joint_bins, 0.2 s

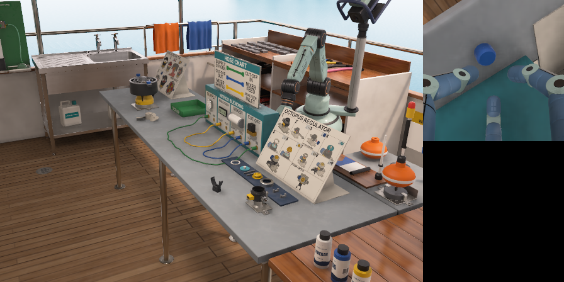R joints 16 17 105 8 22 -8, 535 -157 78, 41 -11 -90, 88 -22 43, 38, tips 0 -27 147, 23 14 146, -23 14 147. Torso joints 154. Base. Camera 2600 55 883, -89 -25 -38, -27 96 0

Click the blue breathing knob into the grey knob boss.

128 129 127 128 129 128 69 128 128 128 128 128 128 128 128 128 128 128 128 128
